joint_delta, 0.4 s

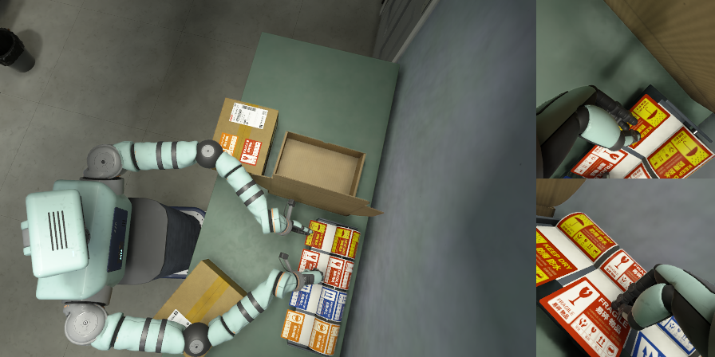R joints 80 29 -61 56 56 -60 77, 739 -92 82, 22 14 -97, 97 -9 21, 0, tips 11 39 99, 19 37 104, 2 39 103. L joints 89 30 -76 64 82 -67 -117, 713 47 103, 92 -24 -31, 30 -8 95, 8, tips 12 -29 104, 19 -48 107, 4 -50 106. Torso joints 232. Base. Camera 576 -6 1270, -1 20 -98, 100 3 -1

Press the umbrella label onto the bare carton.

R498499500497499504499500t498495500i504506503m499503503 L441556475651284562661522t501510500i500488498m500489499 B500500500
